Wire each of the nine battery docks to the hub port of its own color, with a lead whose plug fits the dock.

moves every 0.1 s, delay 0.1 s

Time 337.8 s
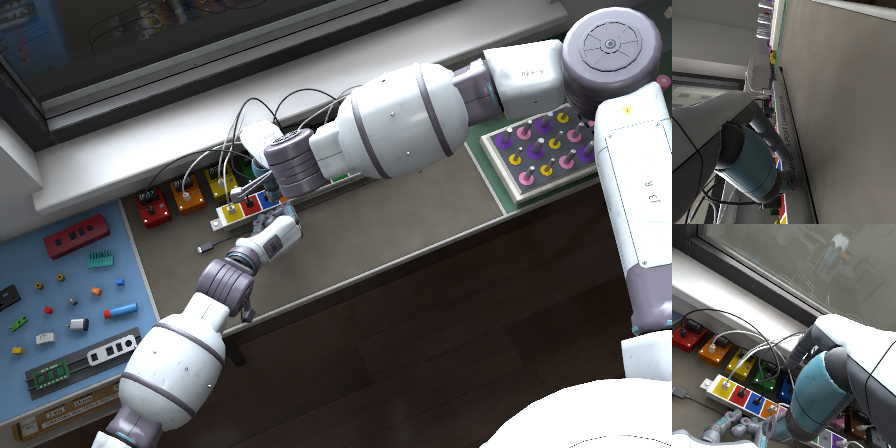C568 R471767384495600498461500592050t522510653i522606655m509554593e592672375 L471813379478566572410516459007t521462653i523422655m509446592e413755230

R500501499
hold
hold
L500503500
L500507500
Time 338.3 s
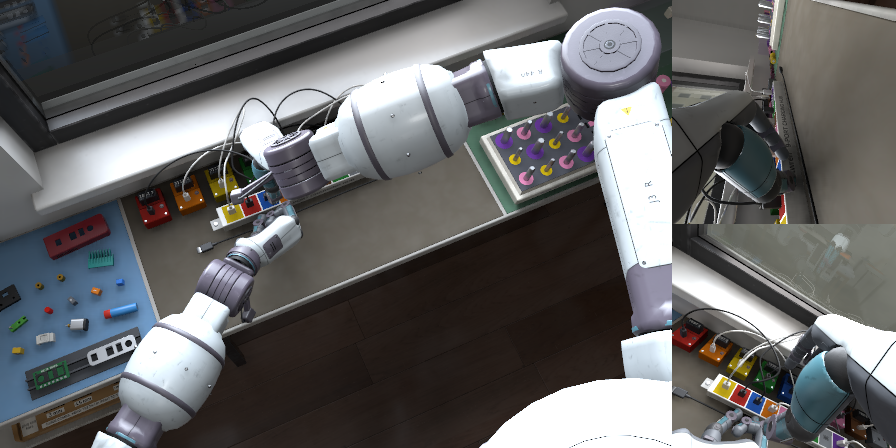C568 R471767384495600498461500592050t522510653i522606655m509554593e592673375 L471813379478566572410516459007t521461653i523422655m509446592e413755230

L500508500
L500507500
L500504500
L500502500
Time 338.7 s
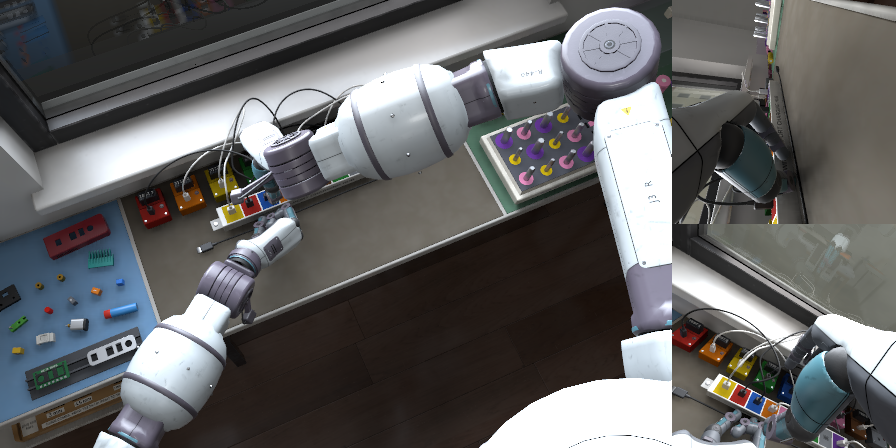C568 R471767384495600498461500592050t522510653i522606655m509554593e592673375 L471816379478566572410516459007t521461653i523422655m509446592e414756231

hold
hold
Rt500502499i500498500 L502501496
Rt500506494i500495494 L504502491t501500501
Rt501510486i501491488 L506502486
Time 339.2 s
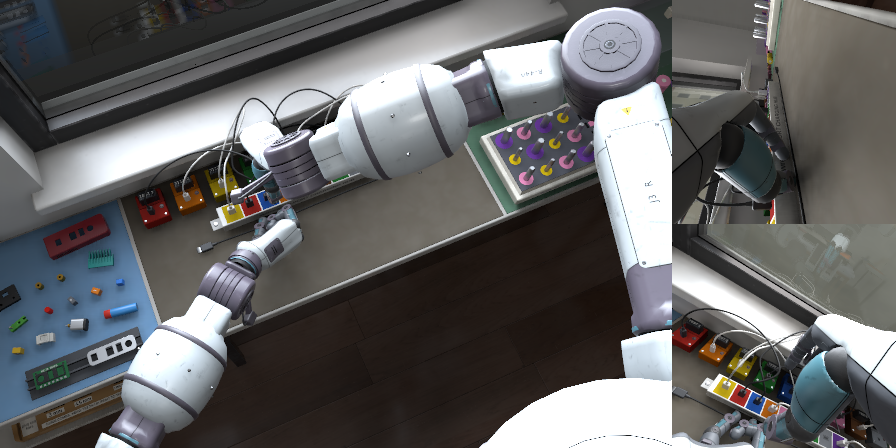C568 R471767384495600498461500592048t522511653i522605654m509554593e592673375 L472816378479566572410516459007t520462653i523422655m509446592e414756230

Rt502511482i502491484 L507501483
Rt502508486i503491486 L508501481
Rt501507493i502491492 L507501482t503500500
Rt500508498i501491497 L505499486t504501500
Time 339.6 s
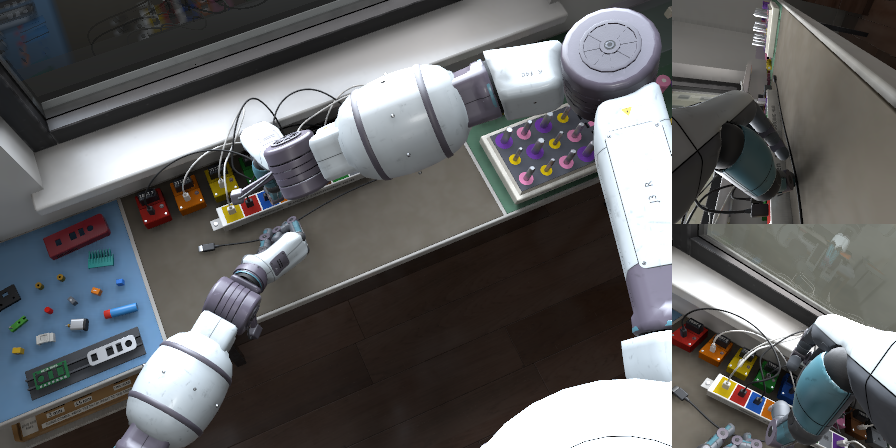C568 R471767384495600498461500592028t524524634i524592636m509554593e592673375 L475816371479566572410516459007t519461654i523422655m509446592e415758224

Rt500510500i501490500 L502496489
Rt500507500i501489501 L498486492
R500501499i500495500 L494477492500499500500
R500506497t500505500i500495500 L487473486500497500500t499500500
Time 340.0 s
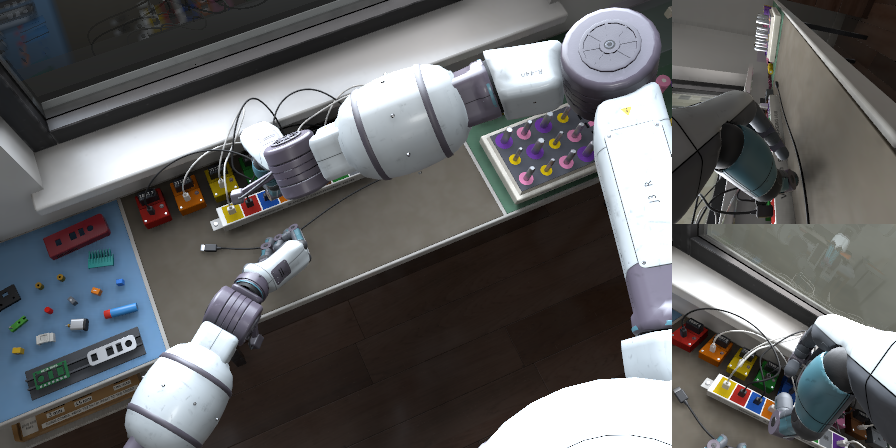C568 R471767384495600498461500592012t524534634i526579636m509554593e592673375 L475812367478566572410516459007t523462654i523422655m509446592e415758219

R501514495t500500499i500498499 L482476477500494500500t498500500
R500522493t501498499i501495499m500500498 L477476471500492500500
R500527491t500498500i500499500m500501500e493516499 L474475467500491500500
R500533489t500503500e492518499 L473475465500490500500e502494454
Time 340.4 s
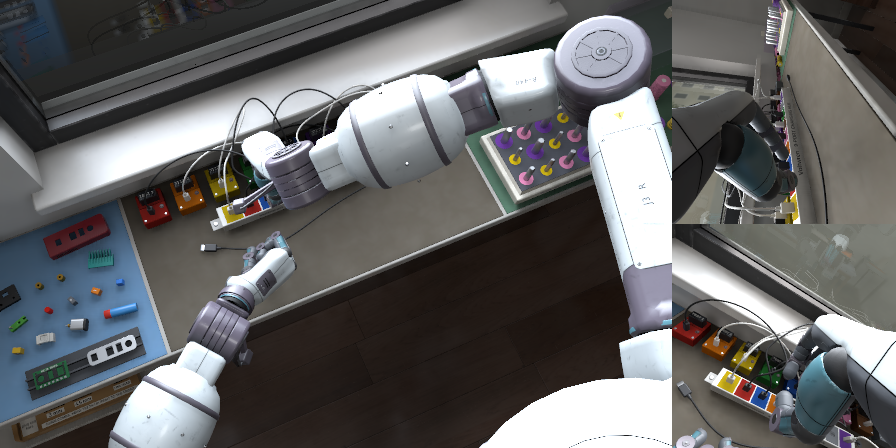C568 R471774382495600498461500592009t524535633i527575635m509554592e592676375 L467801356472566570414515451007t521462654i523422655m509446592e412756207

R500535488e491521498 L473476465501490500500e503493455
R500537487t500505500e492525498 L473477465500490501500e502490457
R500535489t500502499i500497499m500500499e492523498 L473475466500490501500e501486459
R500536489t500501500i500501500m500499500e492523497 L474475465500490500500e501484460
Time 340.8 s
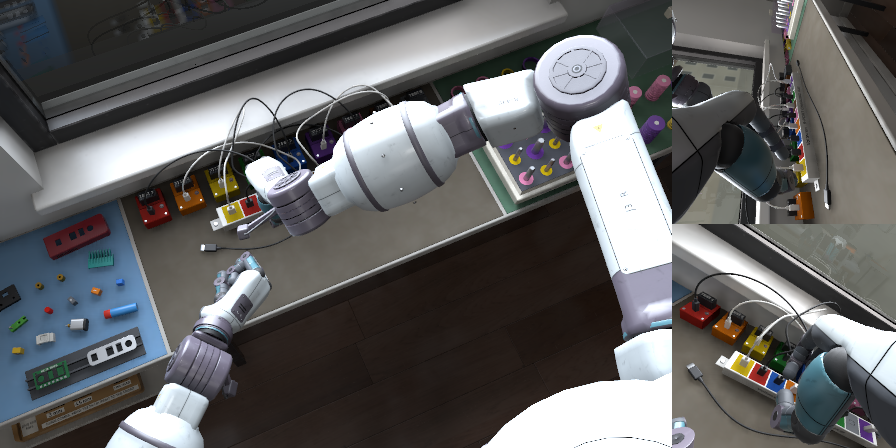C568 R471789377495600498461500592006t524539633i526576635m509555593e588685374 L454790341462566565422515439007t521462654i523422655m509446592e412751188

R500537488t500501500i500501500e492525497 L473477465500490500500
R499533489e492524496 L473476466500490501500
R500532491e493522496 L475478468500491501500
R501531494e494521496 L481482475500493501500
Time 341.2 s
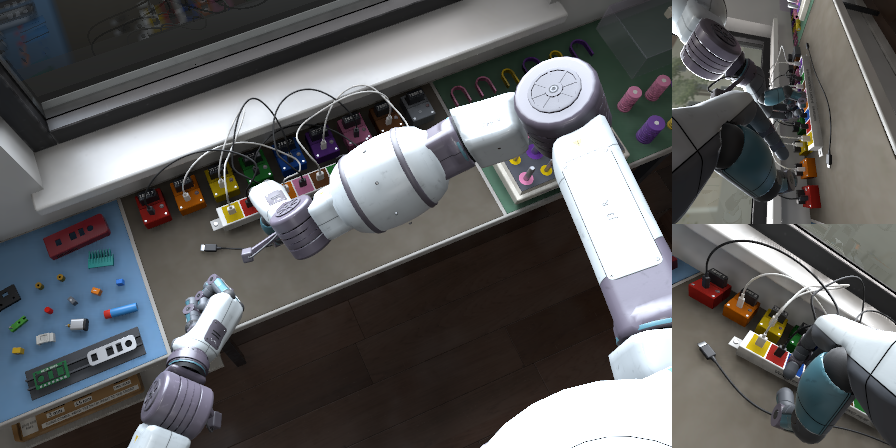C568 R471804372495600498461500592005t524540633i526576635m509554593e585695373 L443780326454566559431515429007t521462654i523422655m509446592e412742172

R501528496e495519496 L486488483500494500500
R500521499e496514496 L492494491
R500514501 L497499497
R500509500
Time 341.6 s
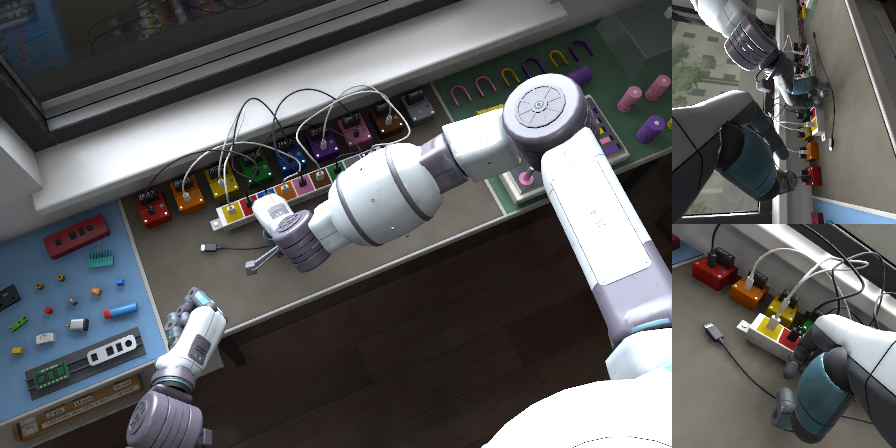C568 R471815371495600498461500592005t524540633i526576635m509554593e582703371 L438775320450566556436516425007t521462654i523422655m509446592e412736163

hold
hold
hold
R501501498500503500500
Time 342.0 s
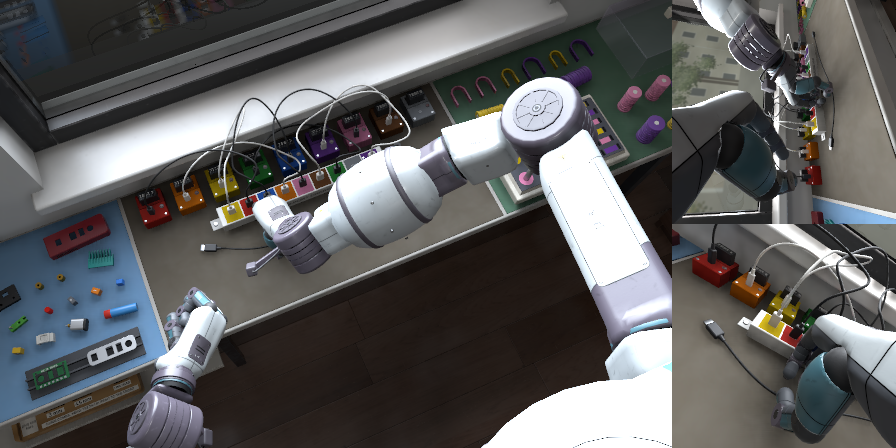C568 R471816371495600498461500592005t524540633i526576635m509554593e582704370 L438775320450566556436515425007t521462654i523422655m509446592e412736163

R501503497500505500500
R500504497500506500500
R500504497500506500500
R500504496500504500500
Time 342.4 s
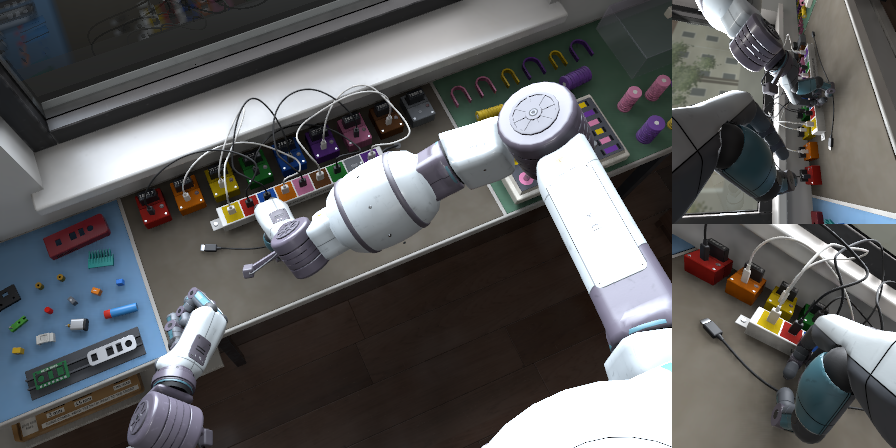C568 R471817370495600498468500595005t524540633i526576635m509554593e581707370 L438775320450566556436515425007t521462654i523422655m509446592e412736163

R501505495
R502505495
R502505495
R501504497e497500500
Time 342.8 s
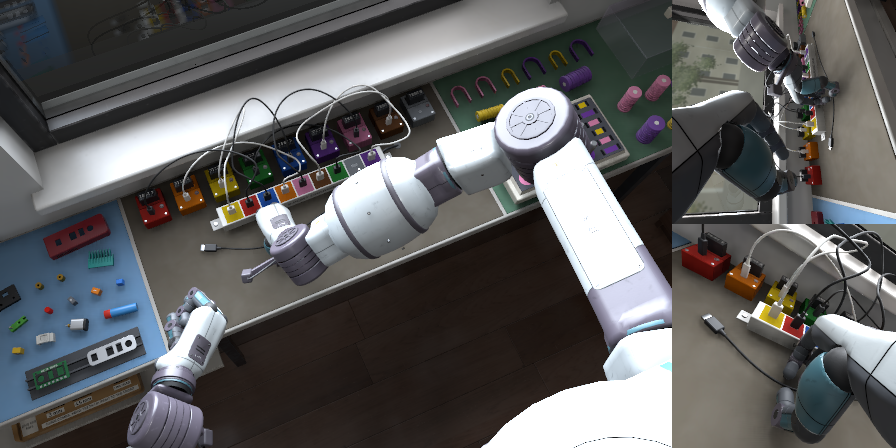C568 R472819368495600498470500595005t524540633i526576635m509554593e581709369 L438775320450566556436515425007t521462654i523422655m509446592e412736163

hold
hold
R500501499t500502500i500499500
Rt500505500i501496500
R501501499
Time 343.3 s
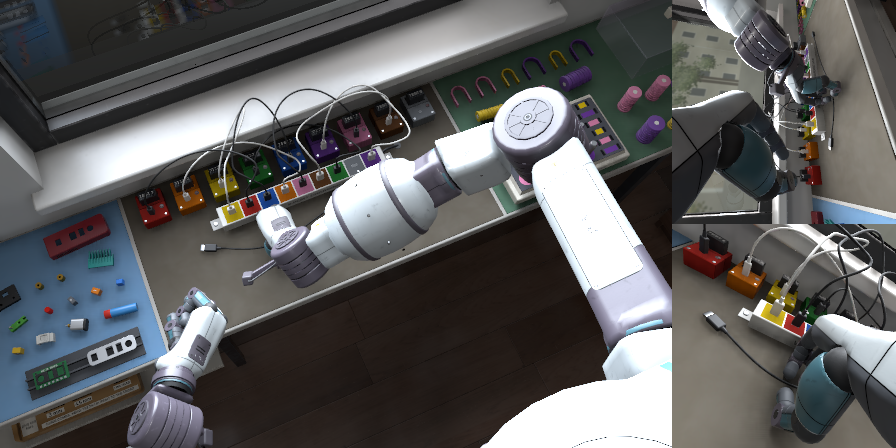C568 R472820367494600498470500595004t524540633i527576635m509554593e580709369 L438775320450566556436515425007t521462654i523422655m509446592e412736163

R501500499t500504500i500496501
R501500499t500503500i500496501
R500500499t500503500i500496500
R500501499t500503500i501495500
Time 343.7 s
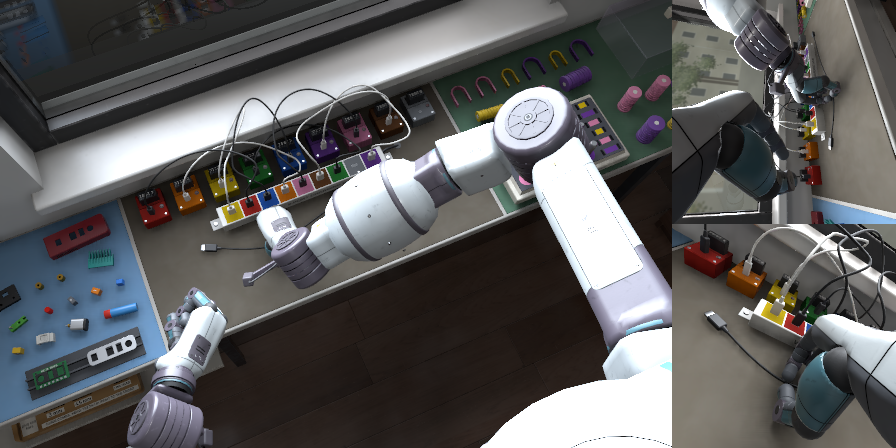C568 R472820367495600498470500595000t524545633i527571635m509554593e580709369 L438775320450566556436515425007t521462654i523422655m509446592e412736163

Rt500504500i501495500
Rt500504500
Rt500504500i500496500
Rt500504500i500495499 Lt500501500i500499500
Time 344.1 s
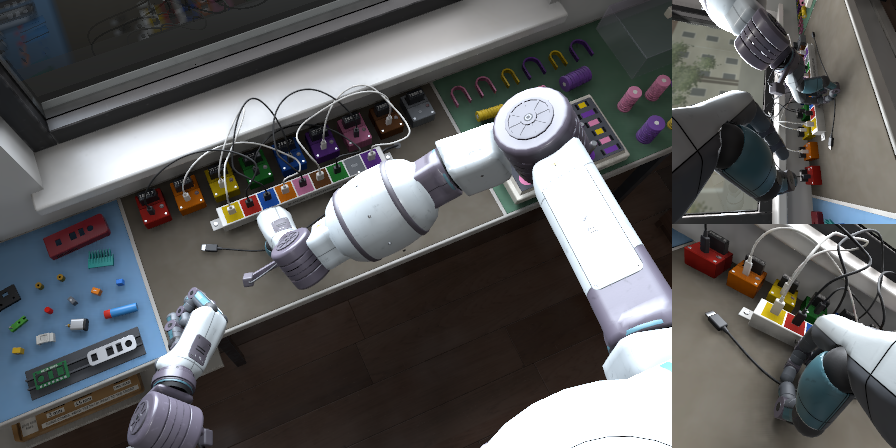C568 R472820367495600498470500595000t524549634i528566635m509554593e580709369 L438775320450566556436515425007t521462654i523422655m509446592e412736163

R500499500t500505499i500499499 Lt500504500i500496500
R501496500t501503498i501497498m500500499
R505487501t501507496i501493496m500500497
R510478502500498500500t501510494i502488494m500499496e513482506
